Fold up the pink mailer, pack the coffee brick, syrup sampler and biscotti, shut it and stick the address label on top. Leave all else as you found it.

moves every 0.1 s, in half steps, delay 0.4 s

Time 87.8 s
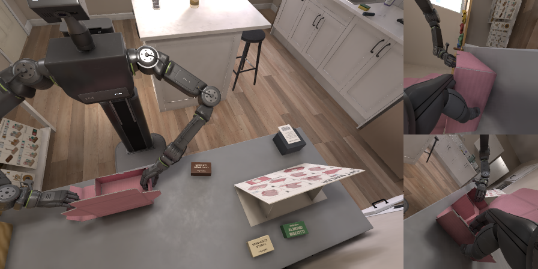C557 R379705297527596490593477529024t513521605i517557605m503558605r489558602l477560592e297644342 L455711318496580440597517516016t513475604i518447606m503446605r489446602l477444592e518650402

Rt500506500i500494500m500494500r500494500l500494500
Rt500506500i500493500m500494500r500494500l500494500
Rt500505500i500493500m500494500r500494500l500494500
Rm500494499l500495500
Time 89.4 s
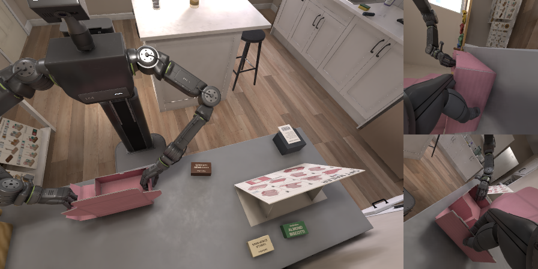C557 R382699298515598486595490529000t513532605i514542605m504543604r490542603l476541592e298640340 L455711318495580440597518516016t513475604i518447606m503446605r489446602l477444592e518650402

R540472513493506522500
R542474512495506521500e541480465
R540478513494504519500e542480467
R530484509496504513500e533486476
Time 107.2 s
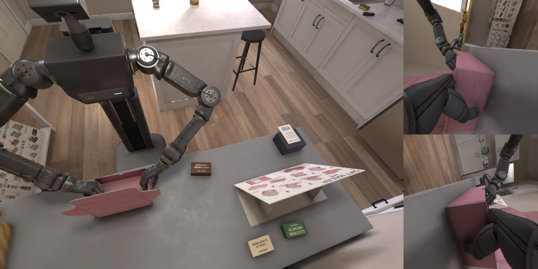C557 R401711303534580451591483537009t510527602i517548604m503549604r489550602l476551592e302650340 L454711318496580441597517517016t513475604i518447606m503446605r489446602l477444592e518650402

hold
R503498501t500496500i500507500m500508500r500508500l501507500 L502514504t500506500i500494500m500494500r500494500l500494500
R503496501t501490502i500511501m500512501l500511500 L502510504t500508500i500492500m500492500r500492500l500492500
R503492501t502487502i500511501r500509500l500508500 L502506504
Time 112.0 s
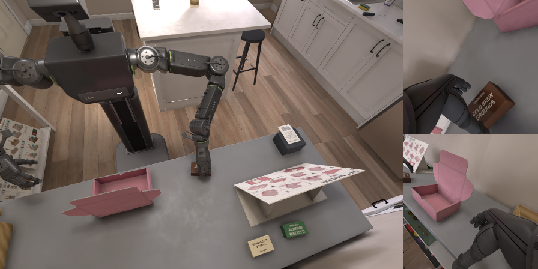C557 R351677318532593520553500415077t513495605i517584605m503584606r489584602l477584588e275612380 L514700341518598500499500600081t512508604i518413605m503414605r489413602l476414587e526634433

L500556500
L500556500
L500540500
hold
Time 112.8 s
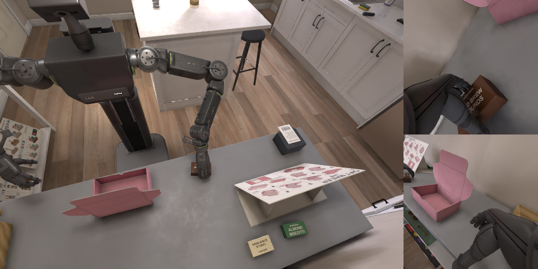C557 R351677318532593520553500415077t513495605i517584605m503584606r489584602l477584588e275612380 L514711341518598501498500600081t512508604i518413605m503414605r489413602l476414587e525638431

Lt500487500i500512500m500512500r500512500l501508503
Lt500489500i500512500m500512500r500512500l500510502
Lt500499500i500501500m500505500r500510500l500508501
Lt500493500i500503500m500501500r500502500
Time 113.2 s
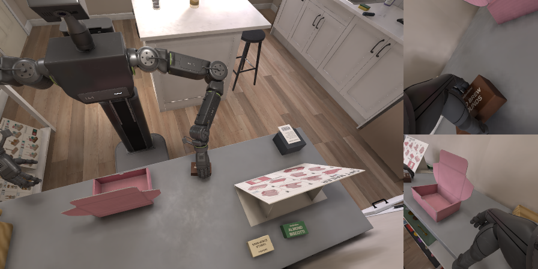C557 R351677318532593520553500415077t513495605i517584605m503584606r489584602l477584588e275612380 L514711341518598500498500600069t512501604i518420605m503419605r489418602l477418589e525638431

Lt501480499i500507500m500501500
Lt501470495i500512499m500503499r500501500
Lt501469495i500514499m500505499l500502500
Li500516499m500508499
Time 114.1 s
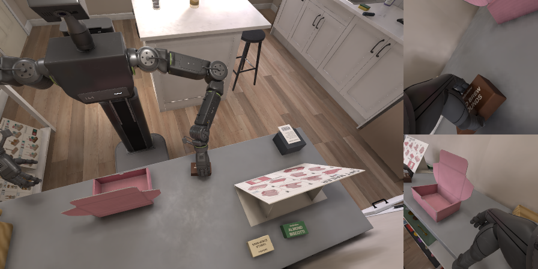C557 R351677318532593520553500415077t513495605i517584605m503584606r489584602l477584588e275612380 L514711341518598501498500600052t514492605i518428605m503428605r489428602l477430592e525638431

Lt499471494r501503500l501503500
L499480503
L499448503
L493418499499502498500
L480404497500506500500
L459404490500516500500
L432408481500530500500
L409414477500540500500e504490473
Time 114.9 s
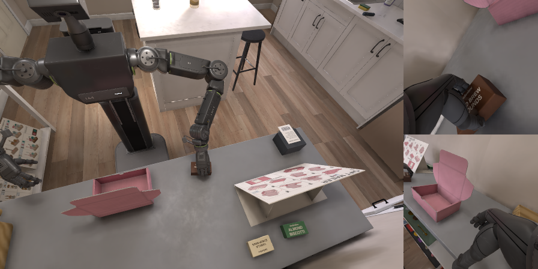C557 R351677318532593520553500415077t513495605i517584605m503584606r489584602l477584588e275612380 L514708341518598501498500600052t513492604i518428605m503428605r490428603l477430591e526637432

L396420473500546500500
L388432470500548500500
L382444469500548500500
L380460468501548502500t503472494i499517498l499499500
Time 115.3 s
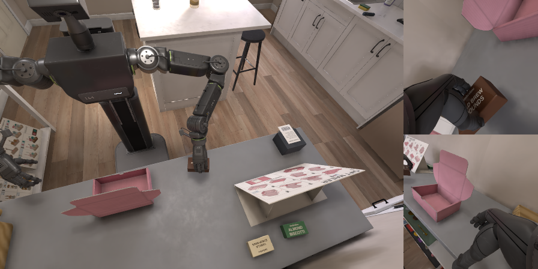C557 R351677318532593520553500415077t513495605i517584605m503584606r489584602l477584588e275612380 L508692340518598499506500600052t511492604i518428605m503427605r490427603l478433592e526633433

L374472466499548503500
L372484465498548501500
L370492466498546501500
L368496467500546500500e467526393
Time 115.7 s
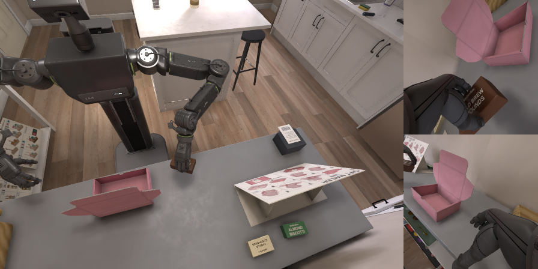C557 R351677318532593520553500415077t513495605i517584605m503584606r489584602l477584588e275613380 L490680335518598494533499594052t511492604i518428605m503427605r490427603l478433592e527634424

L367498465501546502500e459522391
L370502466500548500500
L372508465498548501500
L375516468498546501500
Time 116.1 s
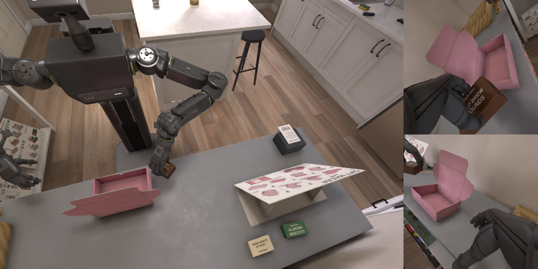C557 R351677318532593520553500415077t513495605i517584605m503584606r489584602l477584588e275613380 L468677328515598489558500581052t513492604i518427605m503427605r490428603l477432592e524639408

L380524468499544503500
L383532470499544503500
L388538470498544501500
L404544466498538501500
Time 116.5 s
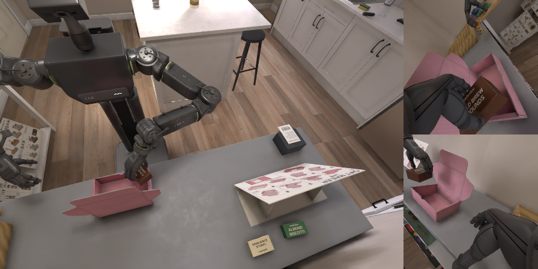C557 R351677318532593520553500415077t513495605i517584605m503584606r489584602l477584588e275612380 L446678322512598486578499562052t513492604i518427605m503427605r490428603l477432592e515643390

L432548461498528501500
L461542464498518501500
L484526479
hold
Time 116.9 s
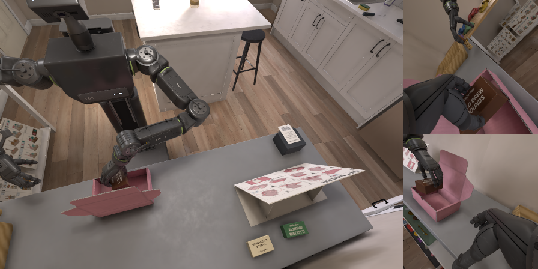C557 R351677318532593520553500415077t513495605i517584605m503584606r489584602l477584588e275612380 L425683317508598484592499539052t513492604i518427605m503427605r490428603l477432592e503648375

hold
L503500501
hold
hold
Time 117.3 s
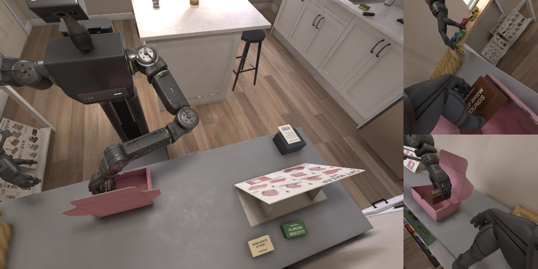C557 R351677318532593520553500415077t513495605i517584605m503584606r489584602l477584588e275612380 L415690311505598483596499526052t513492604i518427605m503427605r490428603l477432592e494651369

hold
hold
L502498504
hold
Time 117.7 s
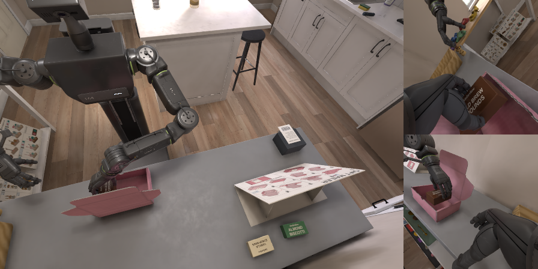C557 R351677318532593520553500415077t513495605i517584605m503584606r489584602l477584588e275612380 L415690310505598482597500526052t513492604i518427605m503427605r490428603l477432592e494651369

L502498504
hold
Lt501472495m502508499r499503499l500501500
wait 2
L504516500
L507534496
L507554496
L504564498500500500500e492522506
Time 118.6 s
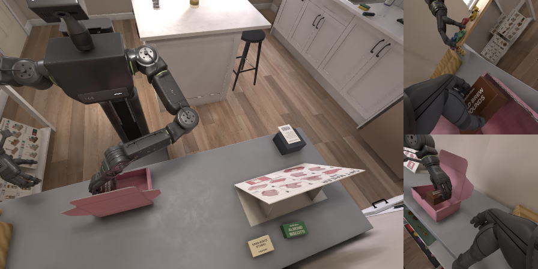C557 R351677318532593520553500415077t513495605i517584605m503584606r489584602l477584588e275612380 L415690310505598482596500526052t513492604i518428605m504427605r489428602l477432591e494651369

L503570501
L502568504
L502554504
L502538504t501478497i499513499m500506499r500503500l500499500
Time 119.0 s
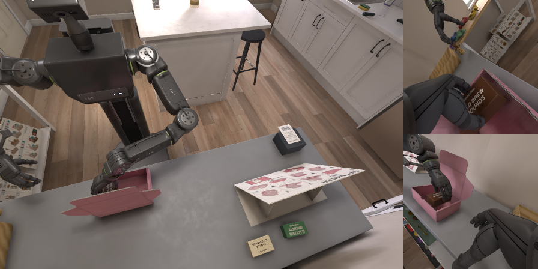C557 R351677318532593520553500415077t513495605i517584605m503584606r489584602l477584588e275612380 L416695310505598482596500526052t513492605i518428605m504428605r489428602l477433591e493653370

L502520504t500493500i500504500m500502500r500501500l500499500
Lt500501500i500499500m500499500r500499500
Lt500501500i500498500m500498500r500498500l500499500
L503506501t501501500i500498500m500498500r500498500l500498500
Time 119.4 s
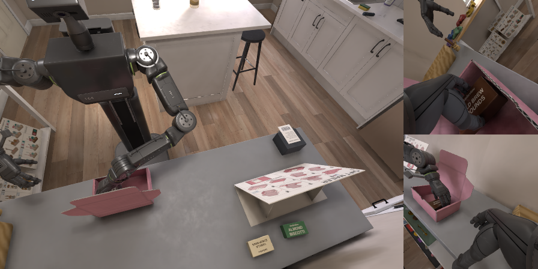C557 R351677318532593520553500415077t513495605i517584605m503584606r489584602l477584588e275612380 L416707309505598483596500526052t512492605i518428605m504428605r489428602l477433591e492658371

Lt501502500i500498500m500498500r500497500l500497500
R502498504 Lt501506500i500495500m500495500r500495500l500493500
Lt500509500i500492500m500492500r500493500l499488498
Lt500506500i500494500m500495500r500496500l500491498
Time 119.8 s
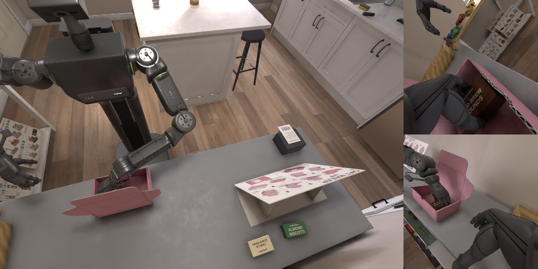C557 R351677318532593520553500415077t513495605i517584605m503584606r489584602l477584588e275612380 L416709310505598482596500526056t512494604i518426605m504426605r489427602l477432592e491659372

Li500499500m499499500l500495498
Li500502500r501500500
Lt500499500
hold
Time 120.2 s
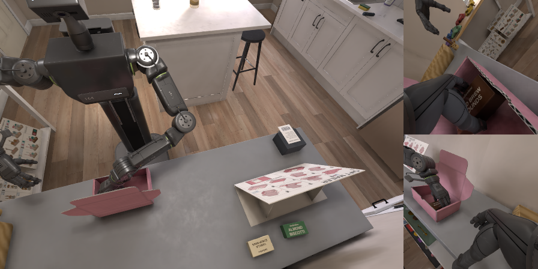C557 R351677318532593520553500415077t513495605i517584605m503584606r489584602l477584588e275612380 L417710309505598482596500526066t513499605i518421605m504421605r489421602l477424591e491659372

hold
L501460502
L502424504t500497500i500503500m500503500r500504500l500502501
L508400507501498502500t500492500i500508500m500508500r500509500l500507502
L520402517499494503500t500498500i500501500m500501500r500505500l500506502
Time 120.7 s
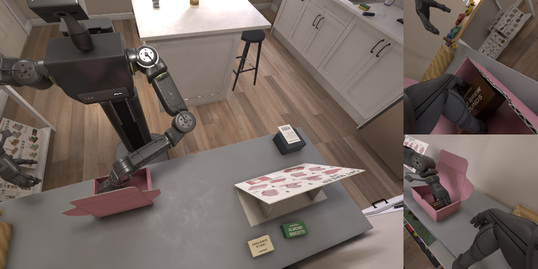C557 R351677318532593520553500415077t513495605i517584605m503584606r489584602l477584588e275612380 L416710309505598482596500526069t513502605i518420605m503420605r490420602l477419589e491659372

L547420539500486509500t500489500i500505500m500503499r500505500l500505501
L575440558498476514500t500497500i500503500m500503500r500503500l500504501
L595456575497470520500t500496500m500505500r500504500
L606464583498468522500t500498500i500505500m500505500e598484625
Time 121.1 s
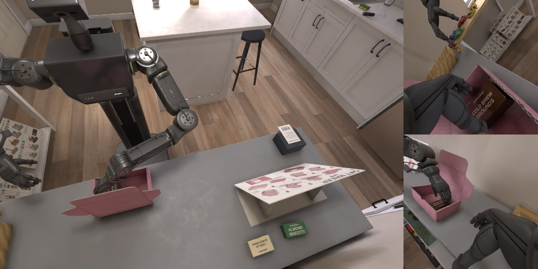C557 R351677318532593520553500415077t513495605i517584605m503584606r489584602l477584588e275612380 L417698310505598482596500527060t513497605i518425605m503425605r490425602l477423591e493655371

L608468586498466522500t500494500i500503500m500501500l500501500e591474637
L608470586498466522500t501483498i500509500m500503500
L608470586498466522500t500498500i500502500m500501500
L608470586498468522500t500504500i500499500m500502500
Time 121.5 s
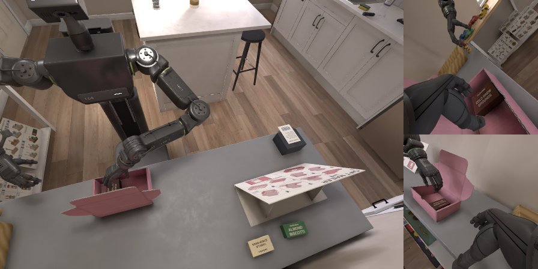C557 R351677318532593520553500415077t513495605i517584605m503584606r489584602l477584588e275612380 L429687319499598481591509540052t513492605i518428605m503428605r490429602l477428592e505652381

L608470586498468522500i500497500
L608470586498466522500i500498500
L608470586499466523500
L603470582499468521500
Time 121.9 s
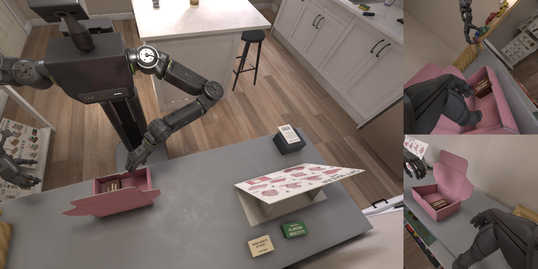C557 R351677318532593520553500415077t513495605i517584605m503584606r489584602l477584588e275612380 L447682333491597478580521557039t513483604i518434605m503430605r490430602l477429592e520647405

L575478558498478514500
L540488529499488507500
L514498509
hold
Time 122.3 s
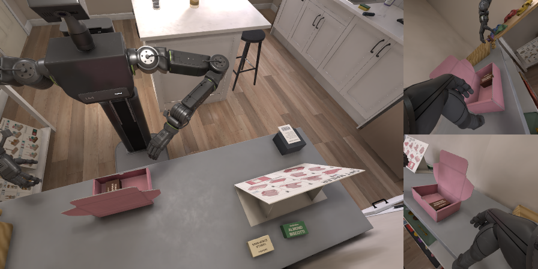C557 R351677318532593520553500415077t513495605i517584605m503584606r489584602l477584588e275613380 L466677347482595474564531570047t513490605i518431605m503431605r490430602l477429592e526632433

hold
hold
B500502504
B499509514
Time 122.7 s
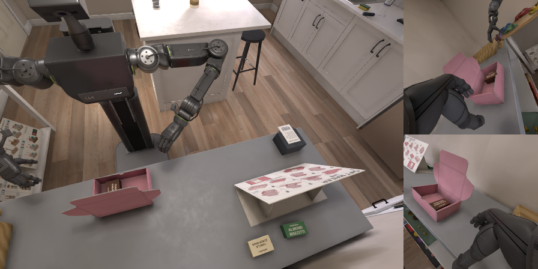C557 R351677318532593520553500415077t513495605i517584605m503584606r489584602l477584588e275613380 L473675352480594472557534575047t513490605i518431605m503431605r490430602l477429592e525622445

B499518528
B498527542
B497534555
B496540564
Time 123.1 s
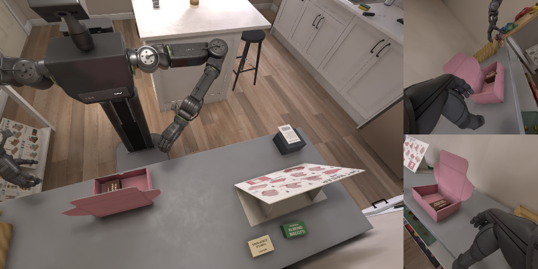C557 R352677318532593521554500416077t513495605i517584605m503584606r489584602l477584588e276613379 L474675353481594472556534575047t513490605i518431605m503431605r490430602l477429592e525622446

B496544570
B495545573
B495544573
B495542568
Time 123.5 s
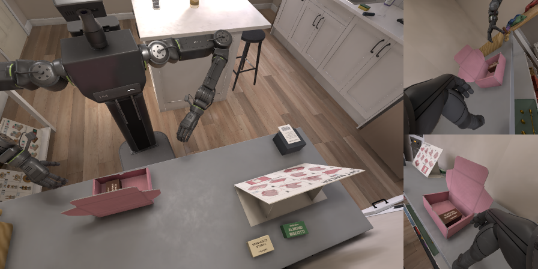C557 R379677318528593525565500424077t513495605i517584605m503584606r489584602l477584588e292613370 L495675369485594470545534582047t513490605i518431605m503431605r490430602l477429592e531622466

B496538560
B497531550
B498523537
B499514523
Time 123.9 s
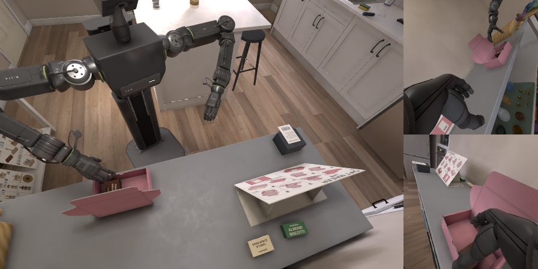C557 R420677326522593530580500440077t513495605i517584605m503584606r489584602l477584588e323612358 L522675401491594467527534590047t513490605i518431605m503431605r490430602l477429592e537622502

B501506510
B505502510
B512504522
B520508537
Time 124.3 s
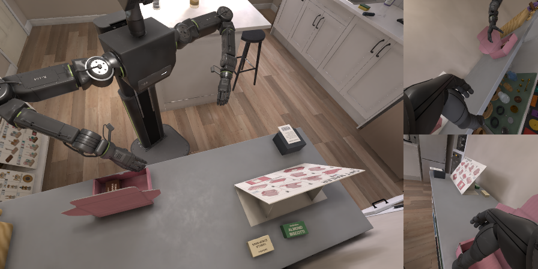C557 R445676336518593533587501451077t513495605i517584605m503584606r489584602l477584588e347613353 L536675424496594466514535593047t513490605i518431605m503431605r490430602l477429592e536622529

B527511550
B532514560
B535516567
B538517572
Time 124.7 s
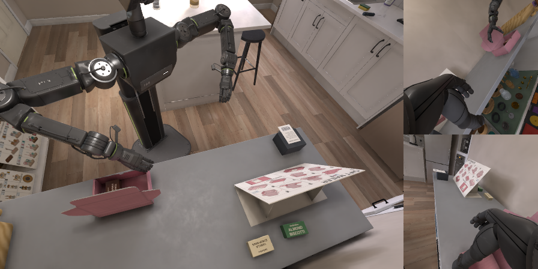C557 R453677336517593534590500456077t513495605i517584605m503584606r489584602l477584588e355613349 L539674428498594466509534594047t513490605i518431605m503431605r490430602l477429592e536622534

B538517574
B537517572
B535516567
B532514560
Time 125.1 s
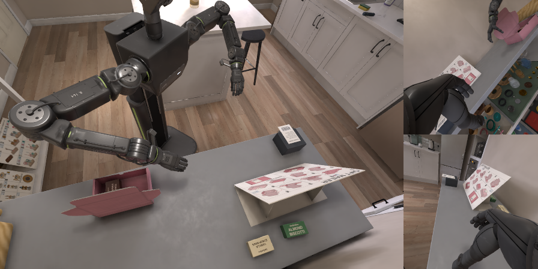C557 R490677337510593536596500473077t513495605i517584605m503584606r489584602l477584588e387613333 L558675444504594466492534594047t513490605i518431605m503431605r490430602l477429592e534622546

B526511550
B519508537
B512505523
hold
